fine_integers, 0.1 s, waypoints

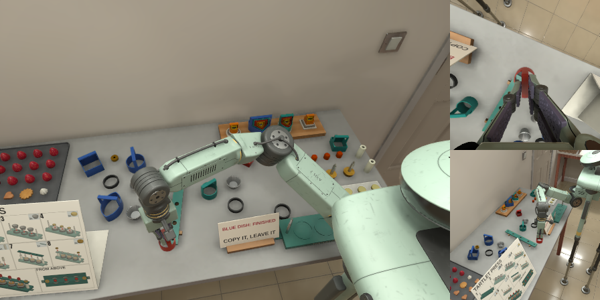R 344 550 147, 0 0 -100, -36 93 0, 12. Base. Camera -61 455 969, 64 -12 -76, -17 -99 1
34447,55036,14668,-5764,30875,51,1177,0,0,0

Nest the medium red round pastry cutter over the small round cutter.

42835,49796,16430,-9059,30105,-13,987,-16,43,-8
